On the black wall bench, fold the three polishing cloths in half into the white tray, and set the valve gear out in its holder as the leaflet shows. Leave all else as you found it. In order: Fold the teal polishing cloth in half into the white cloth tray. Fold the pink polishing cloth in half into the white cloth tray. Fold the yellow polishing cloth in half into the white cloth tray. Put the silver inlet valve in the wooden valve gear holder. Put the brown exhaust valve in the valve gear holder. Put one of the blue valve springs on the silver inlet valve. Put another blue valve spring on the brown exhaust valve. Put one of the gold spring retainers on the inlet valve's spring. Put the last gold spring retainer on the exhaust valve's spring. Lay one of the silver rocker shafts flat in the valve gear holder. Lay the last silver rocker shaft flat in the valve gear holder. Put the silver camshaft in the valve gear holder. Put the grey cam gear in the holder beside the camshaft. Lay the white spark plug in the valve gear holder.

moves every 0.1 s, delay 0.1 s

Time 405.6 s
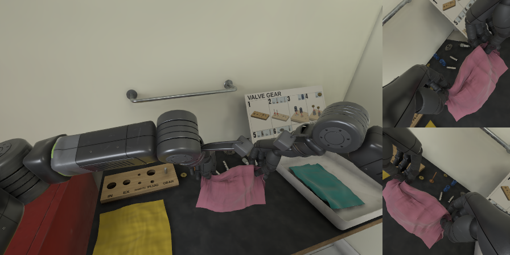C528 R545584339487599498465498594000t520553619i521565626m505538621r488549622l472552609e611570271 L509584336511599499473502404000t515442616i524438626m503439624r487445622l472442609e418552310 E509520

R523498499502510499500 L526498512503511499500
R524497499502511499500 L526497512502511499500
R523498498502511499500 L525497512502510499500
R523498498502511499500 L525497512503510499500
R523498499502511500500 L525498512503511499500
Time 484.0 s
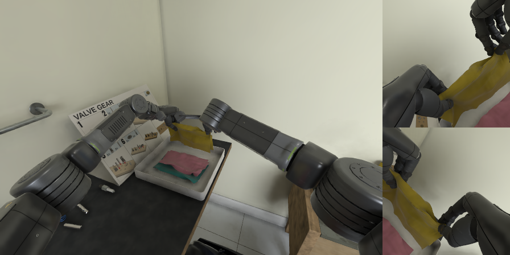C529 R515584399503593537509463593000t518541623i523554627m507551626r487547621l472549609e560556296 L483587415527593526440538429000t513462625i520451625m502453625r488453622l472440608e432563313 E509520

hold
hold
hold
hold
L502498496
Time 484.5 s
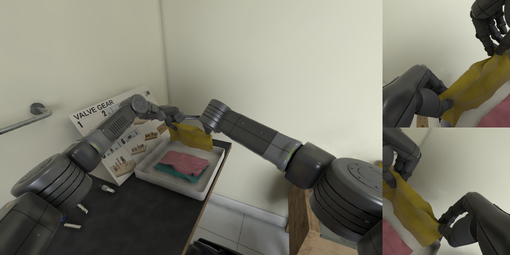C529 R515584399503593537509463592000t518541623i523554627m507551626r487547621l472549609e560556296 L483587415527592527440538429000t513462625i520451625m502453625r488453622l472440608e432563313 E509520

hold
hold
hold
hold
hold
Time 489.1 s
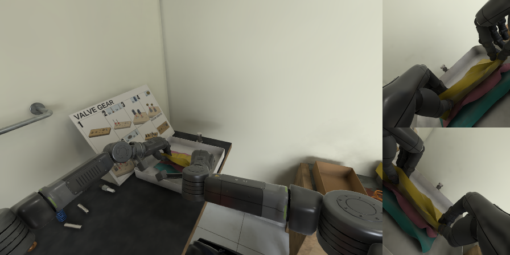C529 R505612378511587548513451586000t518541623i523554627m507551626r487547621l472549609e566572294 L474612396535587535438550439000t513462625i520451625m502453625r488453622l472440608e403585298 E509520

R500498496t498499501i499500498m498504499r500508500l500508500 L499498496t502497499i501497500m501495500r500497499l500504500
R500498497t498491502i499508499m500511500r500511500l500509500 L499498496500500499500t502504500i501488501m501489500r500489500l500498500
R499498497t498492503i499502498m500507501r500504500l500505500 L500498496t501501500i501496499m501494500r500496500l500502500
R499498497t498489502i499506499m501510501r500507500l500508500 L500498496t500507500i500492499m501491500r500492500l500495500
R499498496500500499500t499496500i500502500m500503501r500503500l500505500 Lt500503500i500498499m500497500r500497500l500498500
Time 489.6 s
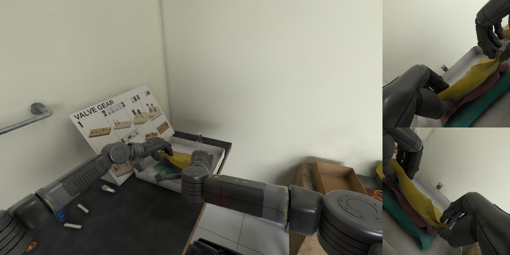C529 R504612377511587548513451586009t515535624i521560625m504559625r487558621l472559609e566572294 L473612395536587535439550439006t515463624i521442626m504443625r487443622l472441609e401585297 E509520

R500498496t500496499i500504500m500504500r500506500l501506500 L500498496t500507500i500494500m500494500r500493500l500492500
R499498496t500499499m500501500r500503500l500503500 Lt500503500i500498500m500498500r500496500l500496500
R500498497t500496500i500504500m500503500r500505500l500504500 L500498496t500506500i500495500m500495500r500494500l501494500
R500498497 L500498496t500503500i500497500m500498500r500497500l501497500
R500498497t500496500i500504500m500504500r500504500l500504500 L499498496t500505500i500495500m500495500r500495500l500495500
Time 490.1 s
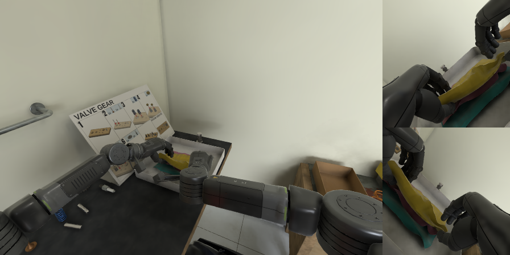C529 R504612376512587548512451586020t515529624i521564625m504565625r487565621l472567609e566572294 L473612394536586535439550439018t515470624i521437625m504436625r487436622l472434609e400585297 E509520

R500498496
R500498497 L500498498
L501498498
hold
hold
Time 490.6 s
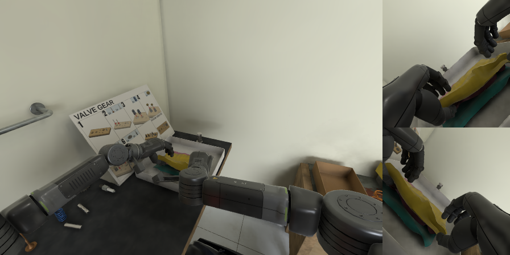C529 R504612375512587548512451586028t514526624i521568625m504569625r487569621l472571609e566572294 L473611393536586535439550439028t515474624i521432625m504432625r487431622l472429609e399585296 E509520

R499498497 L500498496
R498498494t501499500r500501500l500501500 L499497493t500501500
R496497490 L497497490
R496497488i500501500m500501500 L496497488i500499500m500499500r500499500l500499500e489495494
R496496487t500499500 L495496487e488494493
R496495488 L496494487500500501500e490494494
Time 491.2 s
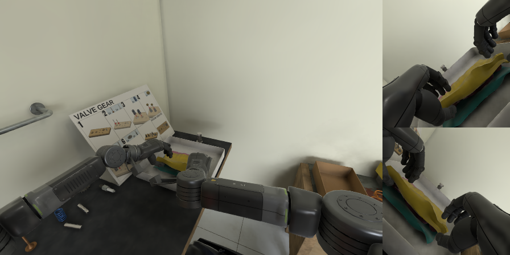C529 R502611372512587548512451586029t515525624i521568625m504569625r487570621l472571609e566572294 L471611390536586535439550439029t515475624i521432625m504431625r487431622l472429609e396584294 E509520

R497491491499500501500 L498491490499500501500
R498488493498500502500 L498489493498500502500
R499486495497500502500 L499486496497500502500
R499485497497500502500e500490502 L500484496497500502500
R500485498497500502500 L501484497497500502500
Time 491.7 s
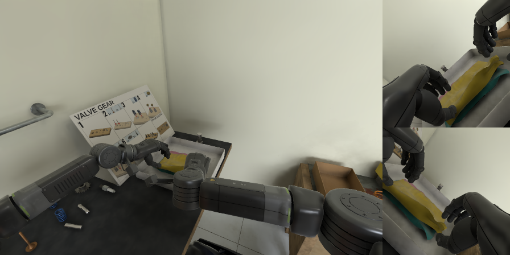C529 R500607368510588546513453587030t515524624i521569625m504569625r487570621l472571609e566571294 L470607386534588534438548438029t515475624i521431625m504431625r487430622l472428609e393581293 E509520

R501485499497500502500 L501484499497500502500
R502484500497500502500 L502484500497500502500
R502484501497500501500 L502484500497500501500
R502485501497500501500 L502484501497500501500
R502485501497500502500 L502485501497500502500
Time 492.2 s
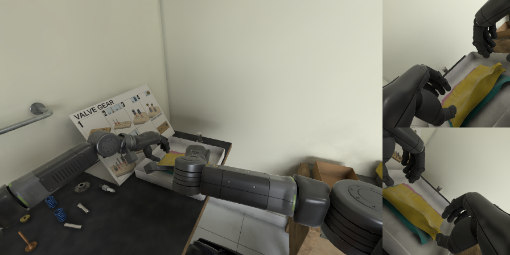C529 R500600368507591541514458590030t515524624i521569625m504569625r487570621l472571609e567566295 L470600386531591529436542435029t515475624i521431625m504431625r487430622l472428609e393576295 E509520

R502485500497500502500 L502485501497500502500
R502484501497500502500 L501485500497500502500
R501487500 L501486500
R501490500498500501500 L502490500499500501500
L502494500
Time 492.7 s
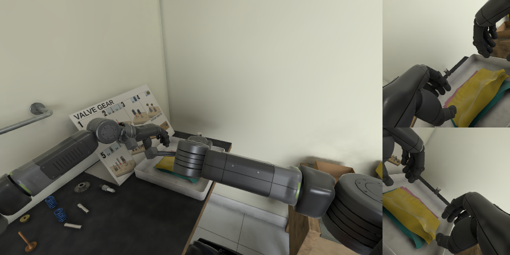C529 R500594369505593536515463592030t515524624i521569625m504570625r487570621l472571609e567563295 L470593387529593524435537433029t515475624i521431625m504431625r487430622l472428609e395572297 E509520

L501497499
hold
R501498499
hold
hold
R501501501500500501500t500501501i500499501m500499500r501499500l500499500 L501501500499500501500t500499500i500501500m500501500r500501500l500501500
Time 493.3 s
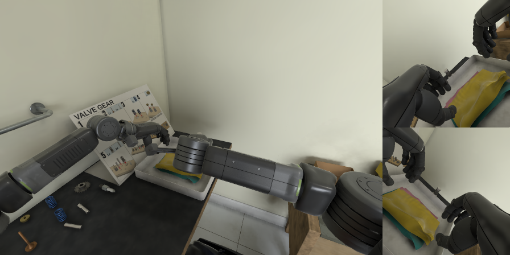C529 R501593369504593535515464592030t515524624i521569625m504570625r487570621l472571609e567562295 L470592387528593524435537433029t515475624i521431625m504431625r487430622l472428609e396572298 E509520

R502504504499500502500t500506499i500498500m500498499r501497500l500497500 L501504502497499501500t501496500r500503500l500503500
R503508508497500503500t500502500i500499500m500498500r500498500e498502500 L501507504496499501500t500499500m500502500
R504510510496500503500t500506499i500497500m500498500r500496500l501496500 L501510505495499502500t500498500m500501500r500504500l501504500
R503511511496500503500t501518495i500490498m500495499 L501511506495499502500t501490497i500505499m500503499r500503500
R503512511496499503500t500503500i500496500m500496500r500496500l500496500 L501511506495499502500t500497500i500503500m500504500r500505500l500504500
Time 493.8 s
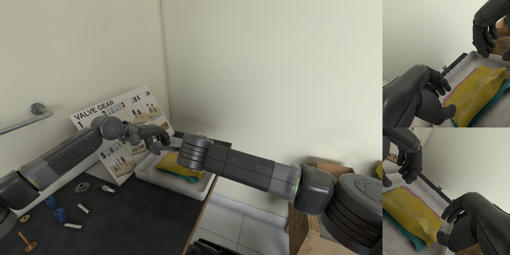C529 R501596373501595531517469594022t515530624i521566625m504567625r488566621l472567609e567563295 L470596389526595518435531431025t515472624i521432625m504432625r487434622l472432609e399572299 E509520

R503512511496499504500t500499501i500497500m500496500r500497500 L500511506495498502500t500498501i500503501r500503500l500503500
R504512511495499504500t500501500i500498500m500499500r500496500l500496500 L501511506495498502500i500502501m500504501r500504500l500504500
R504511511496500504500t500497501i500500501m500499500r500498500l500498500 L501512506495499502500t500498500i500504500m500504500
R503511511496500504500t500501501i500497500m500496500r500496500l500496500 L501512506495499502500t500496500i500506500m500505500r500504500l500504500
R503512510496500503500 L501512505495499502500t500496500i500505500m500504500
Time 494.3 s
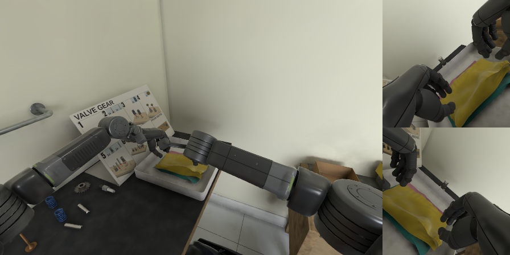C529 R502603378495597524518477596012t515535623i521561625m504563625r488561621l472563609e565567295 L470603392523597510436523427014t515468624i521438625m504439625r487439622l472437609e404573303 E509520

R503512507496499503500t500502501i500496500m500496500 L501511503496499502500t500496499i500502499m500501500
R501512502t500508498i500495499r500499500 L500512501497499502500t501486496i499507498m500504499
R499512497t500501500i500499500 L499513498t500499500i500501500m500501500
R497513493500500501500 L498513496t500493498i500505499m500503499
R497513491 L498513495t499506502i500498501m500499500e496504498
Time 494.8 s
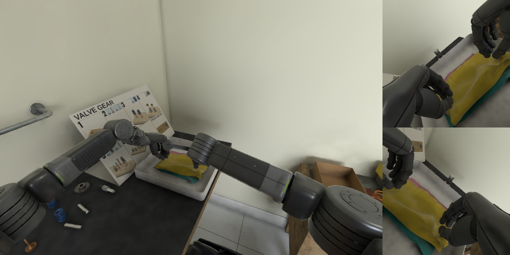C529 R502610380491598520517482597004t515538624i521556625m504558625r488558621l472560609e563570295 L469610393520598505437517424000t516459623i521444625m504443625r487442622l472440609e408574304 E509520

R498511492e500504500 L499510495i500498501
R499508493 L500507496
R499502496 L501502497
hold
R501499499
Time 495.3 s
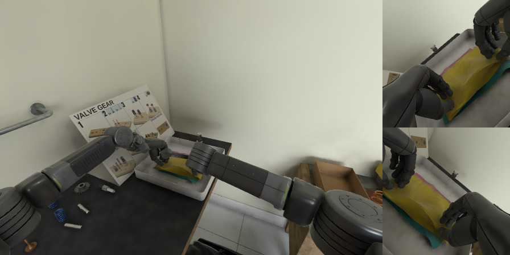C529 R501614378491598520517482597006t515536624i521557625m504558625r488558621l472560609e564572294 L469614392520598505437517424006t515463624i521443625m504442625r487442622l472440609e406575303 E509520

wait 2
R501499499 L501499499
R501500499 L501500499
R501501499 L501501499
R500502499 L501501498
R500501500 L502501498
R500501500 L502501499
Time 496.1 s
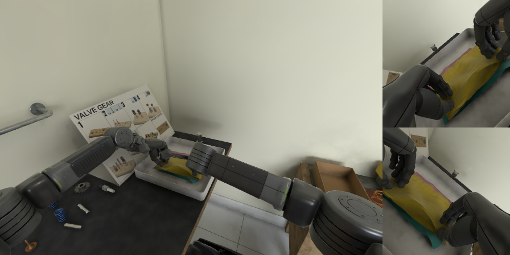C529 R501615378491598519517482597006t515536624i521557625m504558625r488558621l472560609e564573294 L469615392520598505437517424006t515463624i521443625m504442625r487442622l472440609e406576303 E509520

R501501499 L501502499
R501501499 L501502499
R501501499 L501501499
R500501500 L502500499
R500501499 L502501499
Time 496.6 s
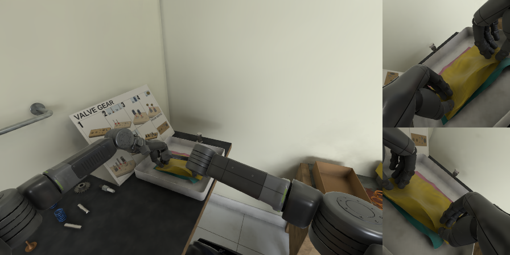C529 R501616378491598519517482597006t515536624i521557625m504558625r488558621l472560609e564574294 L469616392520598505437517424006t515463624i521443625m504442625r487442622l472440609e407576303 E509520

R500501499 L502501499
R500501499 L501501499
R501502500 L501501499
L501501499
R501501499 L501501499
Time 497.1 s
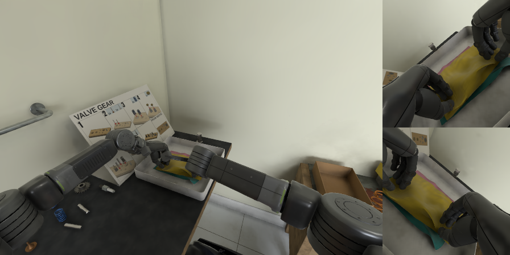C529 R501617378491598520517482597006t515536624i521557625m504558625r488558621l472560609e563574294 L469618392520598505437517424006t515463624i521443625m504442625r487442622l472440609e407577303 E509520

R500501499 L501500499
hold
hold
Rt499500500
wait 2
Rt500499500 L501500499
R501500499
R501501499 L501501498
hold
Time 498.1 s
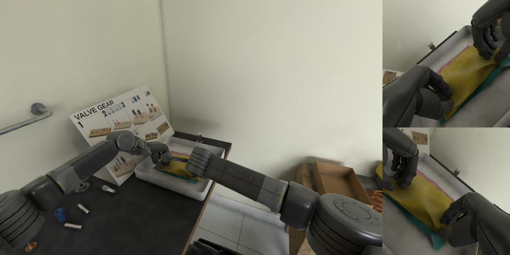C529 R501618379491598519517482597006t515536624i521557625m504558625r488558621l472560609e563575294 L470619392520598505437517424006t515463624i521443625m504442625r487442622l472440609e408577303 E509520

hold
L501501499t500502501
R500501500t500499501
Rm500499501
R501501499 Lr501500500
R501501499 Lt500503501
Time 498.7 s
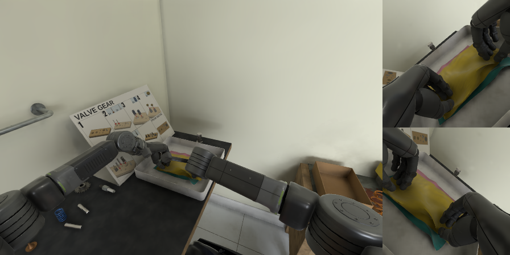C528 R500619379491598520517482597006t515537625i521557625m504557626r488558621l472560609e562575295 L470619392520598505437517424005t515463624i521443625m504442625r487442622l472440609e408578304 E509520

hold
L501501499
Rm500500499
R501499499t500498500 L501498499r499500500
R501493499 L500493499t500504500
R501485499 L500485498
R501476498500500499500 L500475498
R500472495i500501500m500501500r500501500l500501500 L500470495t500500499i500499500m500499501r500498500l500499500
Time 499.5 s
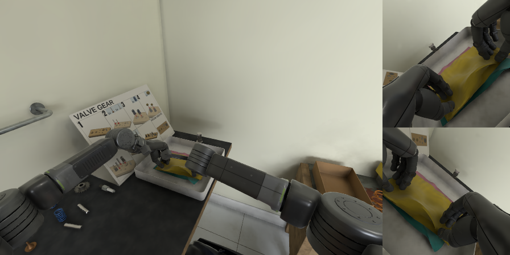C529 R501615378491598519517483597007t515535625i521557625m504557625r488558621l472560609e563574294 L469616392520598505437517424009t515466625i521443625m504442625r487442622l472440609e407576303 E509520

R500472491501500500500 L499471491501500499500t500499500
R499474488502500500500t500499499i500503500m500503500r500502500l500503500 L497473488t500501500i500497500m500498500r500497500l500497500
R499474486r500502500 L496475485501500498500t500501500i500498500l500498500
R498475485502500499500t500497500i500503500m500503500r500503500l500503500e506487501 L496475484502500498500t500502500i500497500m500497500r500497500l500497500
R498476484502500500500 L496475483
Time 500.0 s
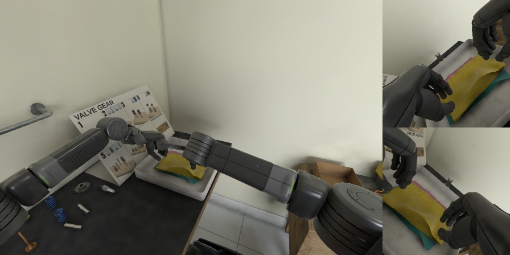C529 R500603374492597521517480597011t515534624i521560625m504560625r488560621l472563609e565569295 L468603387522597507437519425012t515467624i521440625m504440625r487439622l472437609e402572302 E509520

R498476484503500500500t500496500i500503500m500503500r500503500l500503500 L496475483502500499500t500503500i500497500m500497500r500497500l500497500e485490492
R499475484 L496475483502500499500
R499477486502500499500i500503500m500503500r500502500l500502500 L496478484502501499500t500502500i500498500m500498500r500498500l500498500
R498482489 L497482487501501499500
R499489493501500500500r500501500 L499489492i500499500
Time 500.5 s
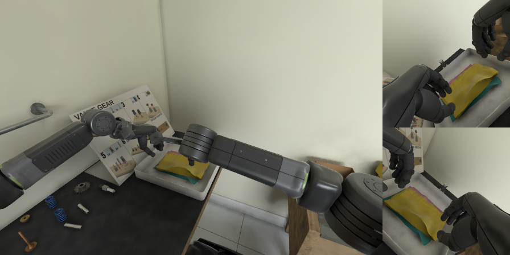C529 R499591367492596525517476596019t515530624i521564625m504564625r488564621l472566609e568563295 L466591380524597510437523426018t515470624i521437625m504437625r487436622l472434609e394568297 E509520

R500494496 L500494496500500499500
hold
L501499499
hold
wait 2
R508498495500499499500t500497500i500502500m500502500r500502500l501503500 L502497496501501502500t500503500i500498500m500497500r500498500l500497500
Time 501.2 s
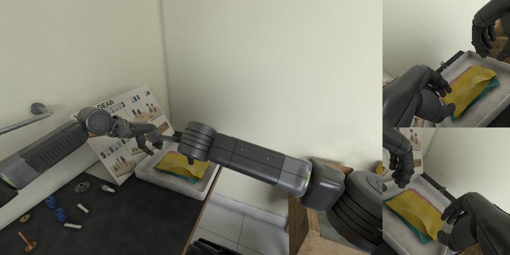C529 R498589366492596526517476596020t515530624i521565625m504565625r488565621l472566609e569562295 L465589379525596510438524426019t515470624i521436625m504436625r487435622l472433609e392567296 E509520

R517496490499498499500t500496500i500503500m500504500r500504500l501504500 L503495493502502503500
R529493484498497499500t500494500i500506500m500506500r500506500l500506500 L504492489503503505500t500507500i500494500m500494500r500494500l500494500
R537491479497496499500t500497500i500503500m500503500r500503500l500503500e538496489 L505491486504504507500t500502500i500498500m500498500r500498500l500498500
R540491478497496499500t500493500i500507500m500507500r500507500l500507500e541494486 L506490485505505507500t500506500i500494500m500494500r500494500l500494500
R541491477497496499500t500497500i500503500m500503500r500503500l500503500 L506490485505505507500t501502500i500498500m500498500r500498500l500498500
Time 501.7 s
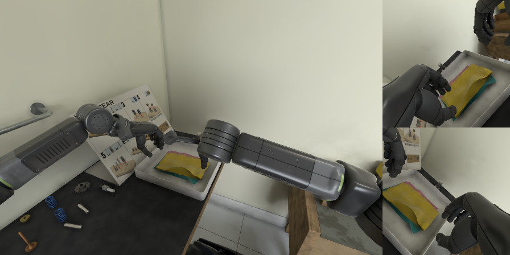C529 R510587360493597523513478597031t515524624i521570625m504570625r488570622l472572609e579561292 L467587375518597514432522430029t514475624i521431625m504431625r487431622l472428609e391566295 E509520

R539492478496496498500t500492500i500507500m500507500r500507500l500507500 L507492484505505507500t501507500i500493500m500493500r500493500l501493500
R537492478496495498500t500497500i500502500m500502500r500502500l500503500 L508493484505505508500t500502500i500498500m500499500r500499500l501499500
R535494479496495498500t501492500i500507500m500507500r500507500l500507500 L512495482506506509500t500506500i500494500m500494500r500494500l500494500
R533496479496494498500t501497500i500502500m500502500r500502500l500502500 L516497481506506510500t500502500i500498500m500498500r500498500l500499500
R531498479495494498500t500494500i500506500m500506500r500506500l500506500 L520500479507507510500t500507500i500493500m500493500r500493500l500493500
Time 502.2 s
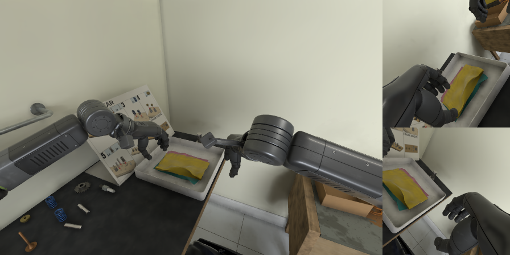C529 R528584349494598517504484599048t515515624i521578625m504579625r487579622l472581609e598560283 L470584368507597522423519439043t515482624i521424626m504424625r487424622l472421610e390563295 E509520

R530499479495494498500t500498500i500502500m500502500r500502500l500502500e527497479 L522500479507507510500t500502500i500499500m500499500r500499500l500499500
R529499480495494498500t500495500i500505500m500505500r500506500l501503500 L522501479507507511500t500506500i500494500m500494500r500494500l500494500
R529498480496494497500t500498500i500502500m500502500r500502500l500501500 L523501479507507511500t500502500i500498500m500498500r500498500l500499500
R529498480496494498500t500495500i500505500m500505500r500505500l500504500 L522502478507507511500t500507500i500493500m500493500r500493500l500493499
R529499479495494498500t500498500i500502500m500501500r500501500l500502500 L522502478507507510500t500502500i500499500m500499500r500498500l500499499e512493509
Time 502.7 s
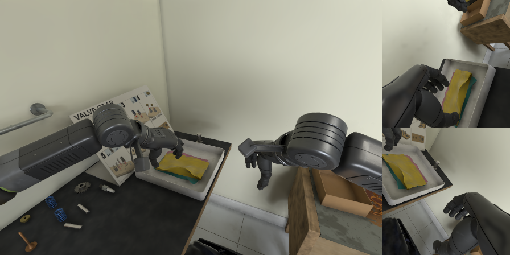C529 R542584339497600509493491599058t515510624i521583625m504584625r487584622l473585609e610559273 L480585358493594534414511450055t515488624i521418626m504418626r487418622l472416610e393562298 E509520

R529499480495494498500t500495500i500505500m500504500r500504500l500504499 L522502478507508510500t500506500i500494500m500494500r500494500l501497500
R527499480495493497500t500498500i500502500m500501500r500502500l500502500 L521502479506507510500t500502500i500498500m500498500r500498500l500498500
R523499484496495498500t500496500i500503500m500504500r500504500l500503500 L517501482505506509500t500505500i500495500m500495500r500496500l501498500
R517499487497496499500l500502500 L512501487504504507500l500497499
R509499493 L506500493
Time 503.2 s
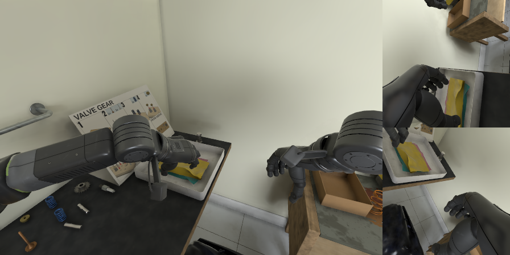C529 R555584330499600501484499599068t515505624i521588625m504588625r487589622l472591609e620559261 L489586349482588545408501461067t515494625i521412626m504412626r487412622l473412610e399559302 E509520

L502499497501501501500
R499499499500500499500
R499499499
hold
hold
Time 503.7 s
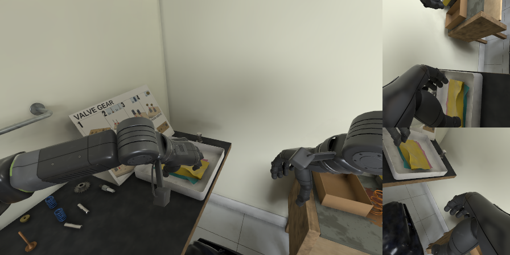C529 R557584329500600500482500598070t515504624i521589625m504589625r487590622l472592608e621559259 L490586348481587546407500462070t515496625i521411626m504411626r487411622l472408608e401558303 E509520

hold
R499499500 L499500499
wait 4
Lt500502500i499498500m500506499r500501500
Lt500507500i497492500m500523490r501516496l501508502
Lt500512499i495487499m501541469r502540479l504532499
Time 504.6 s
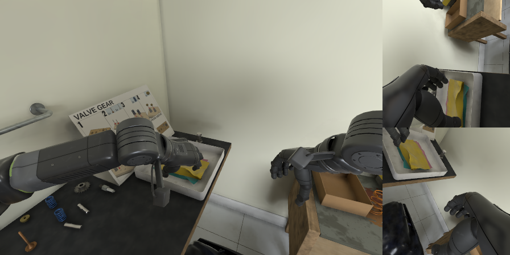C529 R556584329500600500482500598070t515504624i521589625m504589625r487590622l472592608e621559259 L490586348481587546407500462070t515497625i521409626m504415625r487412622l472409608e401559303 E509520

Lt500513499i495487498m502537455r503546456l507552478
Lt500510499m502520462r501528453l505541457
Lm501505480r500508470l501517457
Lr501501490l500501476
Lm500500498r501500498l500499491
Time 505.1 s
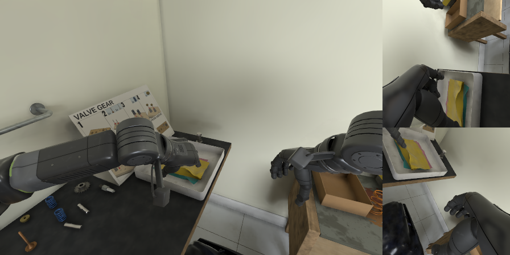C529 R556584329500600500482500598070t515504624i521589625m504589625r487590622l472592608e621559259 L490586348481587546407500462071t515512623i515394624m506457575r489459570l478462566e401559303 E509520

Lr501500498l501500496
Rt500498501i499503501m500494499r500499500 Lr500500498l500499497
Rt500493501i497508501m500475490r500484496l501492502 Lr500500498
Rt500488500i495513499m501461472r501463481l504467499 Lr500500498l500500499
Rt500487498i495512497m502464458r502455458l507449478
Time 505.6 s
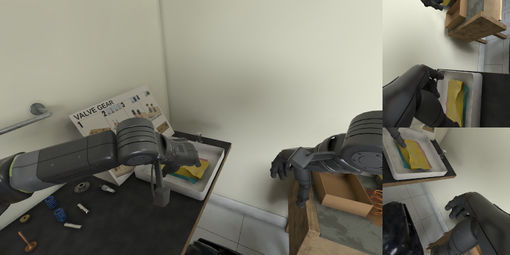C529 R556584329500600500482500598069t515499625i519595626m504572619r487579619l473586610e621559259 L490586348481587546407500462072t515512623i515394624m506457574r490460567l478461560e401559303 E509520

Ri497508498m501481466r502471454l505459455
Rm500494483r501488470l502483455
Rm501498493r501498489l500499476
Rm501499494r501500497l500501494
Rr500500498l501500498
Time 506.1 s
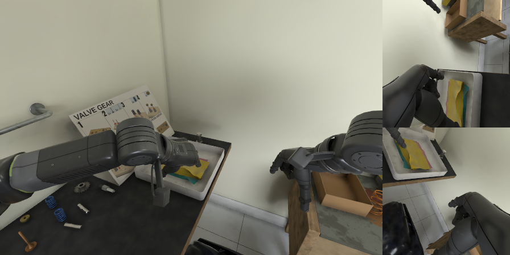C529 R556584329500600500482500598071t515488623i515606624m506543578r490540571l479538562e621559259 L490586348481587546407500462072t515512623i515394624m506457574r490460566l478461559e401559303 E509520

Rr500500498 B500500502
Rr500500498 B500500508
Rr500500498 B500500516
Rr500500498l500501499 B500500525
B500500534
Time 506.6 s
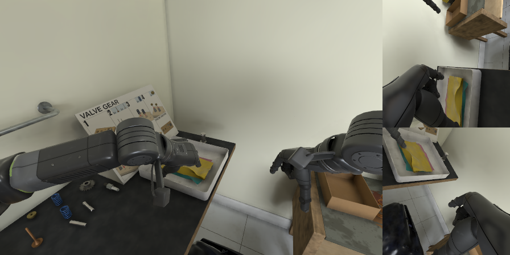C529 R556584329500600500482500598071t515488623i515606624m507543574r490540568l479538560e622559258 L490586348481587546407500462072t515512623i515394624m506457574r490460566l478461559e402559304 E508520

B500500543
B500500551
B500500557
B500500562
B500500568
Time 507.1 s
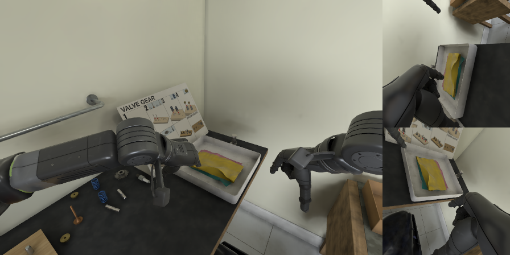C529 R556584329500600500482500598071t515488623i515606624m507543574r490540567l479539560e622559256 L490586348481587546407500462072t515512623i515394624m506457574r490460566l478461559e403559305 E508520

B500500573
B500500577
B500500580
B500500582
B500500584
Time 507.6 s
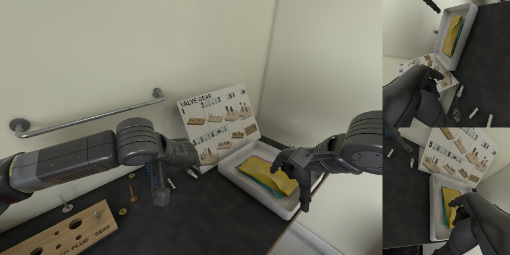C529 R556584329500600500482500598071t515488623i515606624m507543574r490540567l479539560e623559255 L490586348481587546407500462072t515512623i515394624m506457574r490460566l478461559e404559306 E509520

B500500585
B500500583
B500500582
B500500579
B500500576
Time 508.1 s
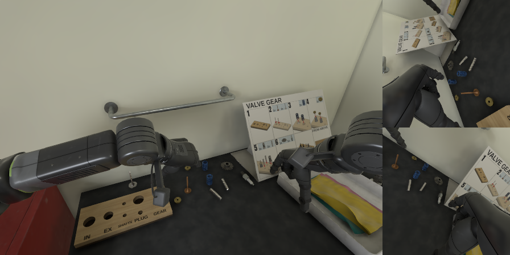C529 R556584329500600500482500598071t515488623i515606624m507543574r490540567l479539560e623559256 L490586348481587546407500462072t515512623i515394624m506457574r490460566l478461559e404559306 E509520

B500500571
B500500565
B500500560
B500500552
B500500545
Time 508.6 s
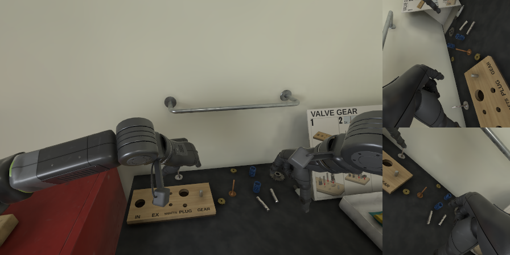C529 R556584329500600500482500598071t515488623i515606624m507543574r490540567l479539560e622559257 L490586348481587546407500462072t515512623i515394624m506457574r490460566l478461559e403559305 E509520

B500500537
B500500530
B500500521
B500500512
hold
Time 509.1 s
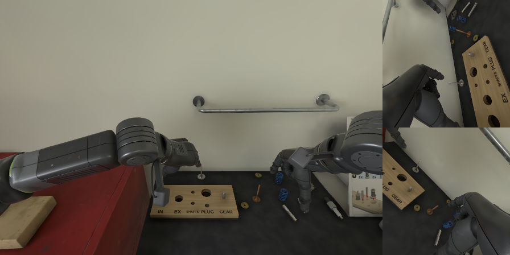C529 R556584329500600500482500598071t515488623i515606624m507543574r490540567l479539560e622559259 L490586348481587546407500462072t515512623i515394624m506457574r490460566l478461559e401559303 E509520

hold
hold
hold
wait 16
L502500501t500496501i500504501
L504501502t500490503
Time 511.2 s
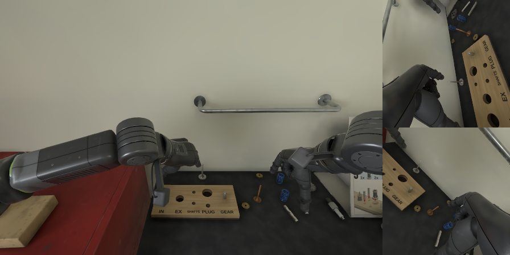C529 R556584329500600500482500598071t515488623i515606624m507543574r490540567l479539560e621559259 L490586348481587546407500462072t515512623i515394624m506457574r490460566l478461559e401559303 E509520

L507502505501501500500t500480504i500515504m500500498r500500498l501499498
L509502506t500494501i500506501m500500499r499500500l501500500
L510503507502502501500t500491501i500513502m500500498r500500498l500500499
L510503507t500505498i500497498m500500501r500500501l500500501
L510503507502501500500t500502499i500493498l500500501
